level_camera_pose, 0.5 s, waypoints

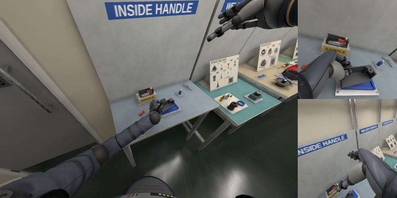R 201 64 354, -57 59 57, 53 -26 81, 96, tips 15 -12 123, 21 106 124, 4 106 125, -13 107 122, -28 104 102. L 93 564 485, 64 59 50, 62 -1 -78, 0, tips 15 -40 124, 24 -53 126, 6 -54 125, -10 -43 56, -22 -42 51. Base. Head 1 46. Camera 652, 0 72 69, 100 0 0
R550516339443559557553474581096t500500500i500500500m500500500r500500500l500500500 L523641371564559550562499422000t500500500i500500500m500500500r500500500l500500500 B500500500 E500500

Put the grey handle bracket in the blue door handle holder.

L531643378574558536545498411000t502487495i498508497m500506498l501500501
